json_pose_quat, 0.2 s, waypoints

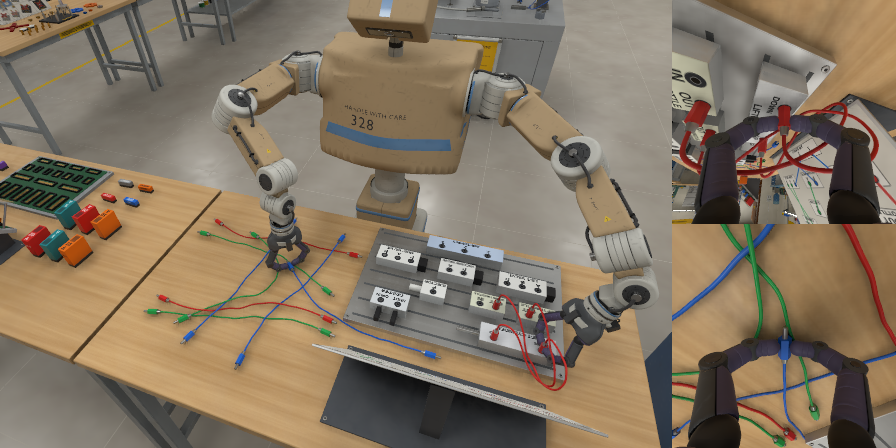R 426 -171 1, 0 1 -100, -73 69 1, 10, tips 0 -13 129, 0 14 129. L 506 469 54, 17 -43 -89, 91 42 -3, 7, tips 0 13 129, 0 -11 130. Base. Camera 1088 250 871, -68 -28 -68, -35 94 -4
{"right": {"position": [0.426, -0.171, 0.001], "rotation": [0.003, -0.395, 0.919, 0.004], "gripper": 0.010, "thumb": [0.000, -0.013, 0.129], "index": [0.000, 0.014, 0.129]}, "left": {"position": [0.506, 0.469, 0.054], "rotation": [0.190, 0.521, 0.820, -0.139], "gripper": 0.007, "thumb": [0.000, 0.013, 0.129], "index": [0.000, -0.011, 0.130]}, "base": [0.000, 0.000, 0.000]}

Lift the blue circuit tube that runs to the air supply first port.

{"right": {"position": [0.426, -0.172, 0.011], "gripper": 0.007, "thumb": [0.000, -0.011, 0.129], "index": [0.000, 0.012, 0.128]}, "left": {"position": [0.506, 0.468, 0.054], "rotation": [0.191, 0.521, 0.820, -0.139], "gripper": 0.000, "thumb": [0.000, -0.003, 0.119], "index": [0.000, 0.014, 0.112]}}
